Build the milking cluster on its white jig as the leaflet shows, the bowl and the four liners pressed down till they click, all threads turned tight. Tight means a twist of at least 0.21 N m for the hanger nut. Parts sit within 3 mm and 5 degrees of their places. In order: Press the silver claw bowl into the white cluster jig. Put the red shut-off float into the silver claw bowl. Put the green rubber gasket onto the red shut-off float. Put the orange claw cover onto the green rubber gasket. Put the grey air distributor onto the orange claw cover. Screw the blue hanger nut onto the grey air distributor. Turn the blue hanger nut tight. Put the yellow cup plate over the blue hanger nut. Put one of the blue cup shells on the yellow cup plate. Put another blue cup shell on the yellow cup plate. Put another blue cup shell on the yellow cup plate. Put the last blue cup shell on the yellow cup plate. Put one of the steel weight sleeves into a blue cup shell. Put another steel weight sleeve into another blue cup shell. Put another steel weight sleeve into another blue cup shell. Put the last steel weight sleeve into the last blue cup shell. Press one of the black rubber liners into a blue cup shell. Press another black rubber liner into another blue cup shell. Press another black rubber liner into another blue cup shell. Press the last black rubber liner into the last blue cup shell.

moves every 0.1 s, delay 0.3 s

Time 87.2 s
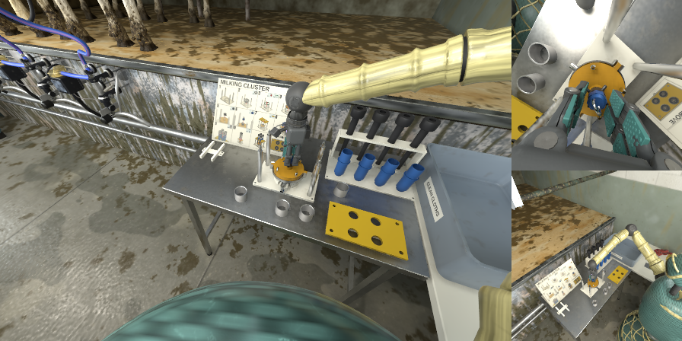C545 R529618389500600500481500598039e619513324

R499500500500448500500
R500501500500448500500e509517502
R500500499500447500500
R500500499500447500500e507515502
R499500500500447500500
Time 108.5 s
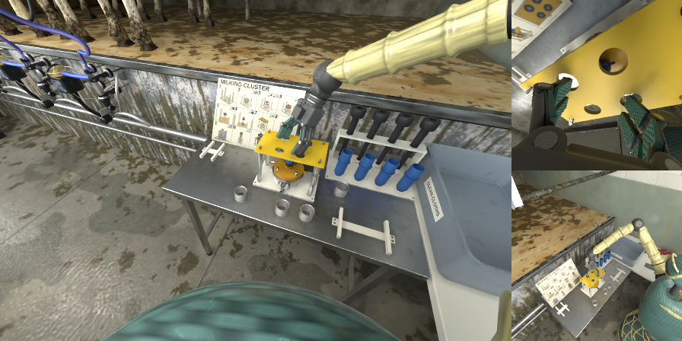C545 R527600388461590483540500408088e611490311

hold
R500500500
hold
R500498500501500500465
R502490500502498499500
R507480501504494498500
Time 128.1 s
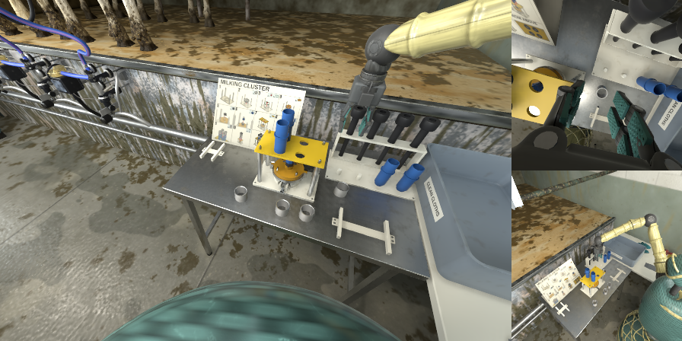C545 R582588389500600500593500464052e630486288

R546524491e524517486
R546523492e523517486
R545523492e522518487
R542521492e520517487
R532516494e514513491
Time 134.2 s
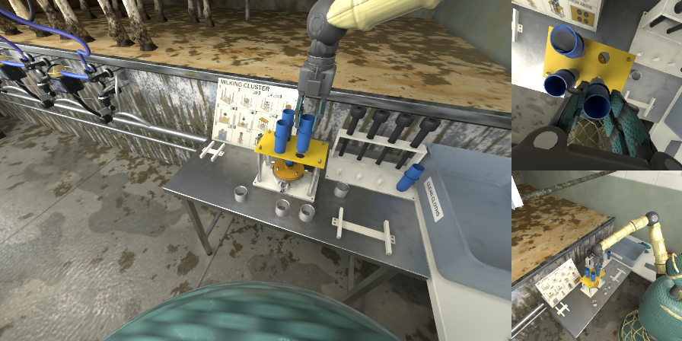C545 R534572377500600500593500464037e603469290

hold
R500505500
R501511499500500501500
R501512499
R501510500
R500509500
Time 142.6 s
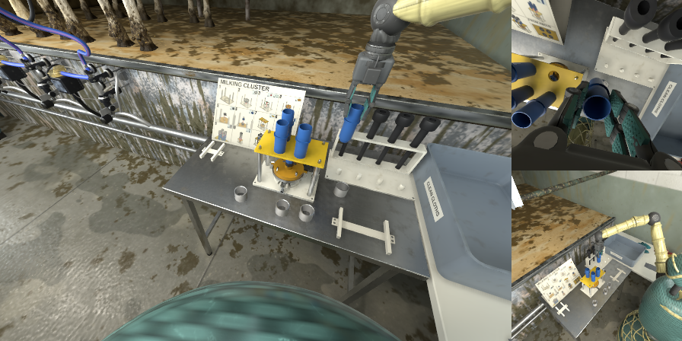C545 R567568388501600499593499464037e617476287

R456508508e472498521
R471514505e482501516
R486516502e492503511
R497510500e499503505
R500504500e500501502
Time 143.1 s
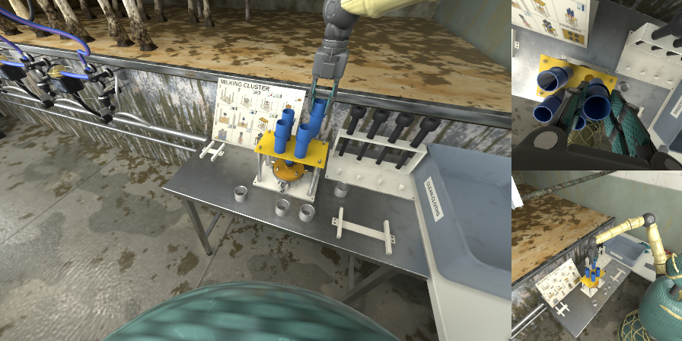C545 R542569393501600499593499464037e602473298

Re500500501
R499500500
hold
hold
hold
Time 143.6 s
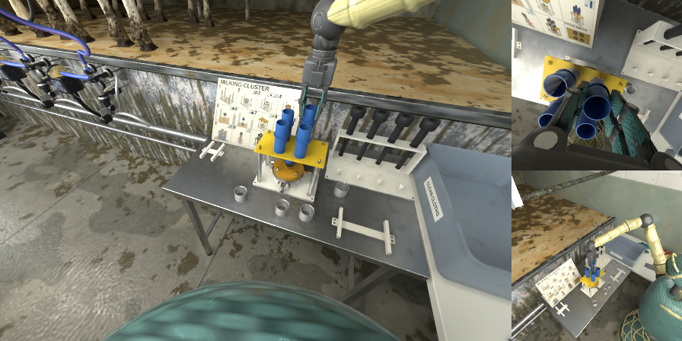C545 R540573394500600500593500464037e602474299

hold
R501505500500500499500
R502510500
R501512500
R500510499
R500509499
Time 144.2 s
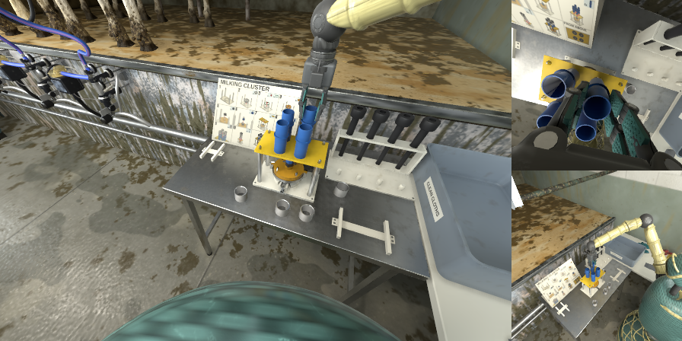C545 R541575394501600500593499464037e601474300

R500508500e502504504
R500506500
R500502500
hold
hold
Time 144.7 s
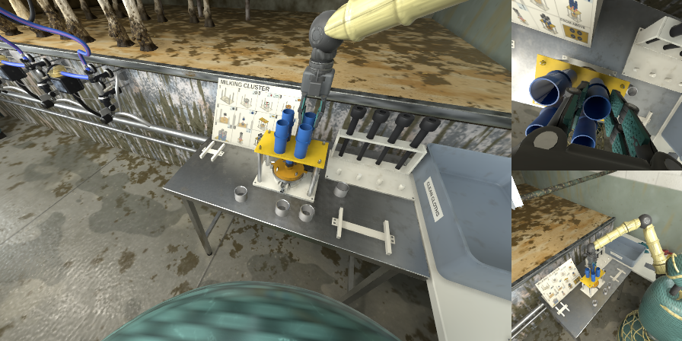C545 R541580394501600500593499464037e602476301

R499500500500500500521
hold
hold
hold
hold
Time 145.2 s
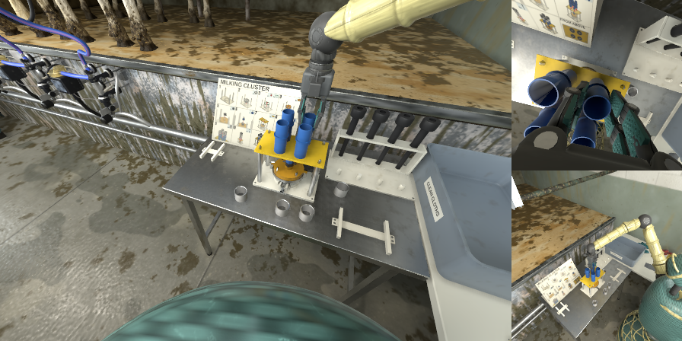C545 R541580394501600500593499464056e602476301

hold
R500488500
R499476498
R494466488e501489483
R488464476e501485477
R483469464e500482472
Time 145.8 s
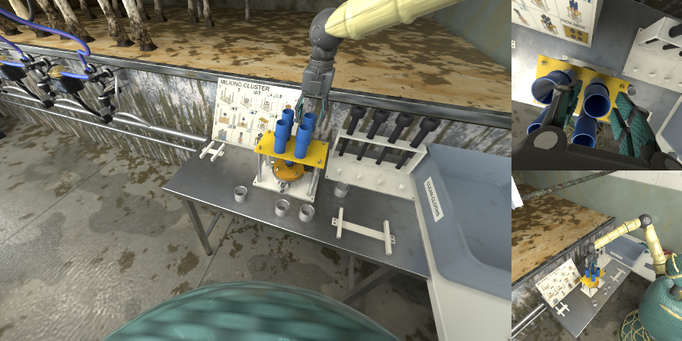C545 R541575393501600500593499464058e601474299

R479477456e499482470
R476485451e499483470
R476493451e498485473
R479511455e497490482
R481529461
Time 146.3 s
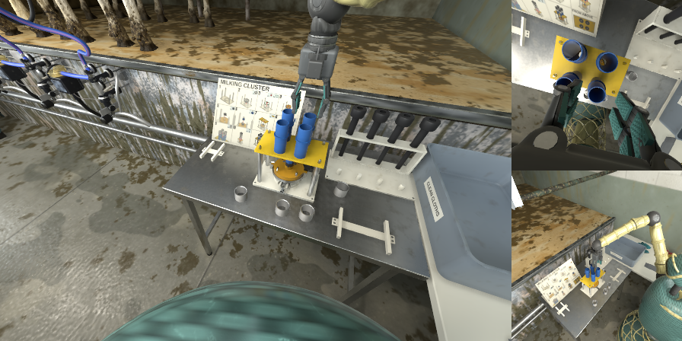C545 R531561374501600500593499464058e601465284

R486543471
R489551479499500501500e491502514
R492554485e491506521
R495555489e487507524
R496556492e484508526
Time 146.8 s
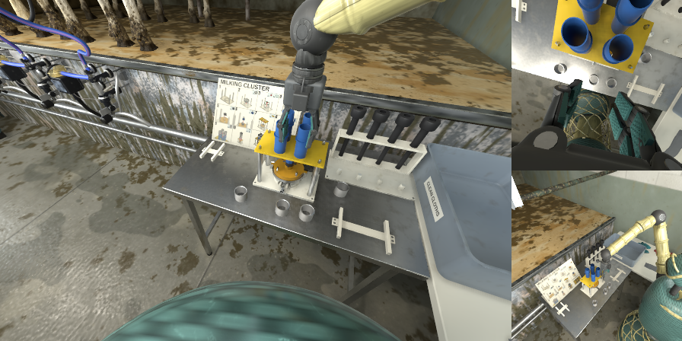C545 R522577356501600500593499464058e597462282

R496555493e481509529
R498556495e478511531
R499555496e475512532
R499554498e472514532
R499550498e471514531
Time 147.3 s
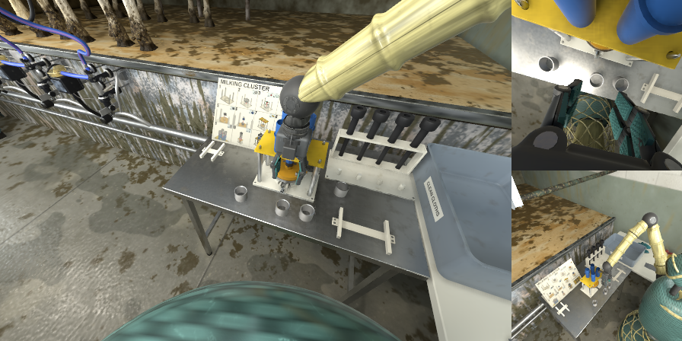C545 R520607352501600499593499464058e588466297

R499539499e476512525
R500526499e483508516
R500513499
R500505500
hold
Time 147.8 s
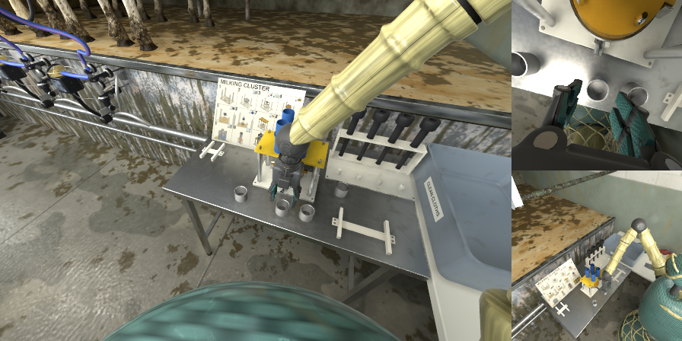C545 R520630351501600499593499464058e575473312

hold
hold
R500509501
R501519502
R501524501
R500521500
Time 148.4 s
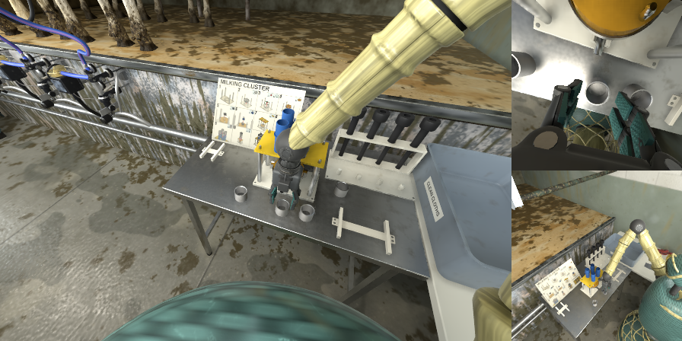C545 R520632351500600500593499464058e573474314

R499512499
hold
hold
hold
hold
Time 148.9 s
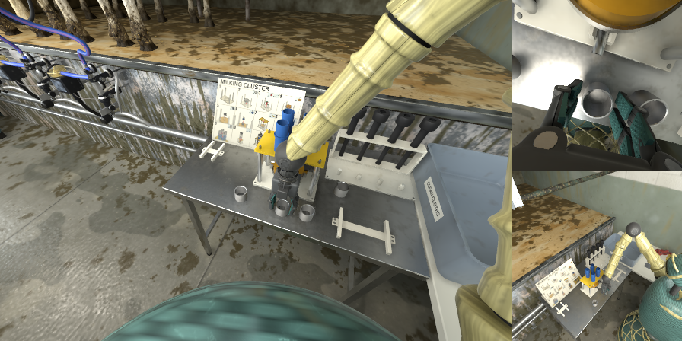C545 R520642352501600500593499464058e566478319

R500500500500500500481
hold
hold
hold
R500498500e506500499
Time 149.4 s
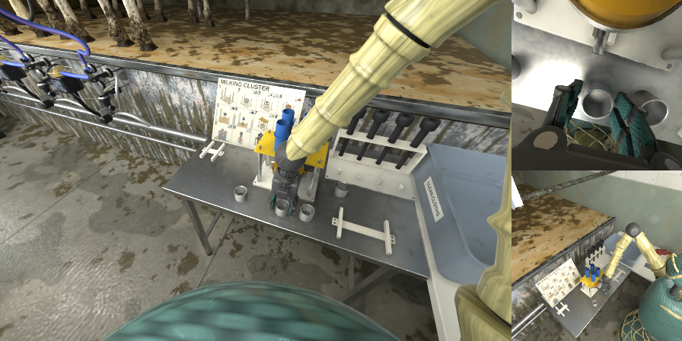C545 R520642352501600500593499464047e566478319

R500488500e513496494
R500476500500500501490e519490486
R500462500e526484476
R499451500500500500500e532482469
R500445501e534483466
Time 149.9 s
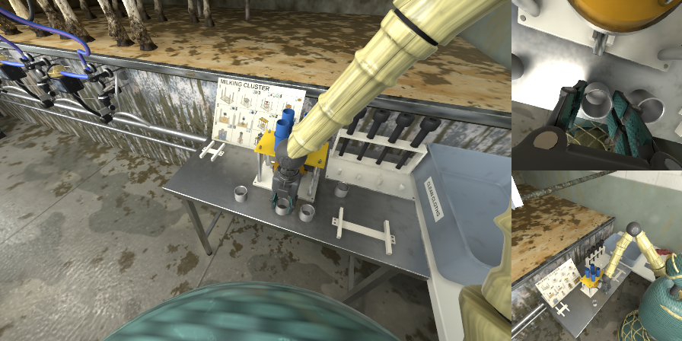C545 R520637352500600500593500464046e571476316

R499444502e532485466
R499444503e528487468
R499444504e524488469
R499444505e521490471
R499445506e518492474
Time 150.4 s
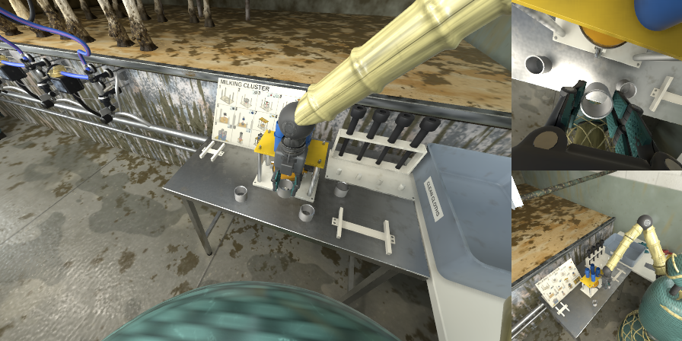C545 R520609352500600500593500464046e587467298

R499445508e514493477
R498445511e510494480
R498446514e506495484
R498449518e502497491
R497457529e496500502
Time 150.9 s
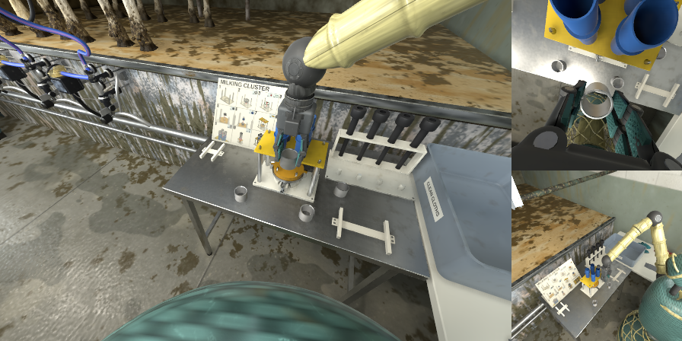C545 R520579356500600500593500464046e596462284

R495468539500500499500e490503515
R494484547e485508527
R494498548e483510531
R496509535e487510526
R498513520
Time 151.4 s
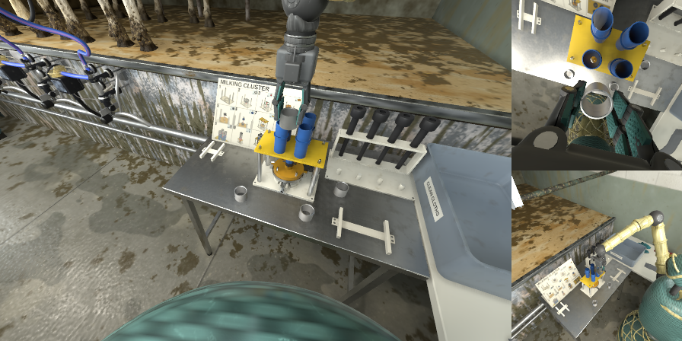C545 R518559373500600499593499464046e593463287

R499510508
hold
R500501500
hold
hold
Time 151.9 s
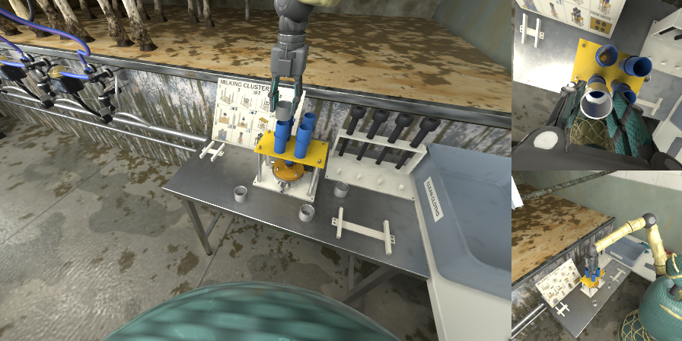C545 R517563383501600499593499464046e589466296

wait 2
R500506500
R500512500
R500513500
R500510500
R500509500
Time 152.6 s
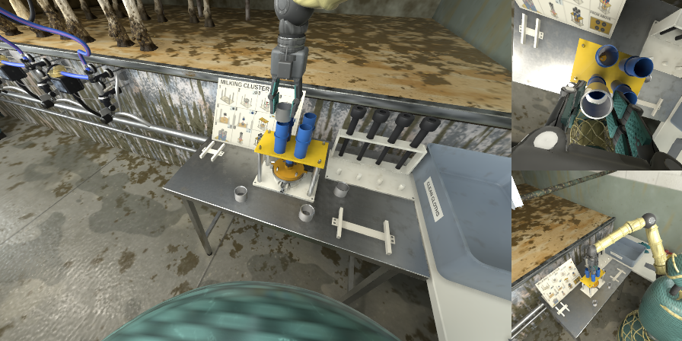C545 R517566383501600499593499464046e589467297

R499510500
R499514500e501505506
R500517500
R500517499
R500514500
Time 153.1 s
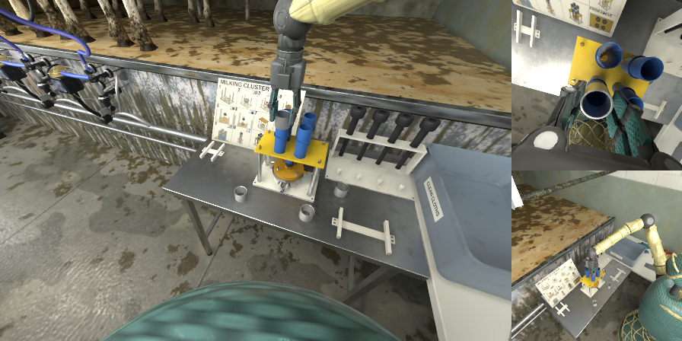C545 R517572384501600500593499464046e589468299

R499508500
hold
hold
hold
hold
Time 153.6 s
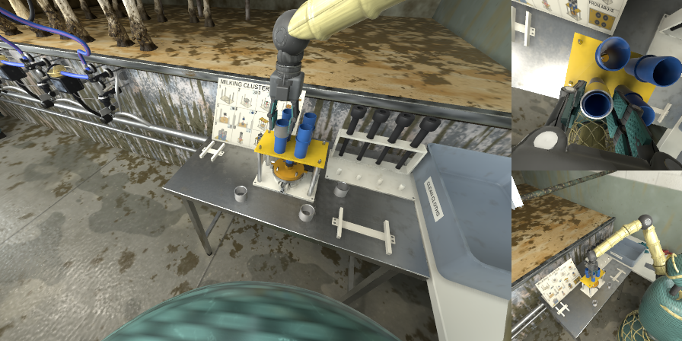C545 R517578384501600500593499464046e588469301

R500500500500500500512
hold
hold
hold
hold
hold
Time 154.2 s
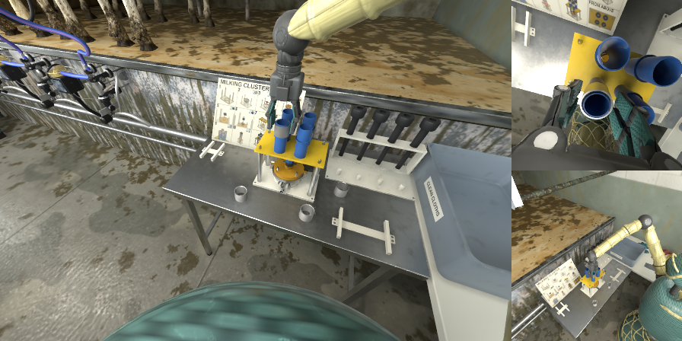C545 R517578384500600500593499464058e588469301

R500489499
R500477499
R502465495e507492485
R507461488e513491479
R516471475e521490470
R524488462e527491465
R527502457e530494465
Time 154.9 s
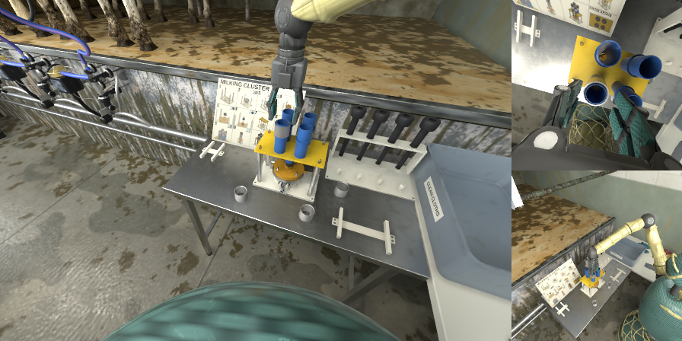C545 R519565381500600500593500464058e591466294

R527513457e530498468
R525524461e526501475
R522532465e521503482
R517540471e515504493
R513545478e509505502
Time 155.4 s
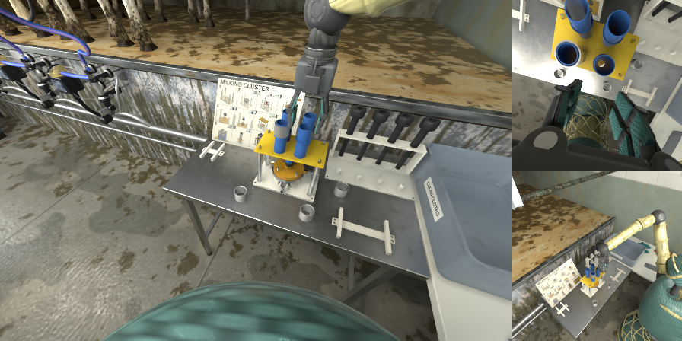C545 R532567360500600500593500464058e606464277

R510548484e503506510
R508550487e498506516
R506551490e493506522
R504551492e489507526
R502553494e486509530
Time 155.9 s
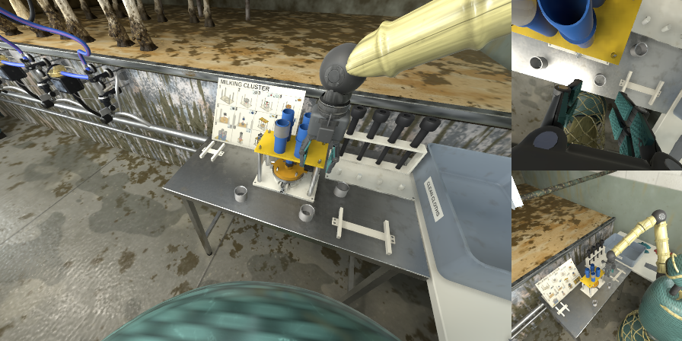C545 R539592349501600500593499464058e610467279

R502552496
R501550497
R501546498e478510533
R500536498
R500524499501500501500
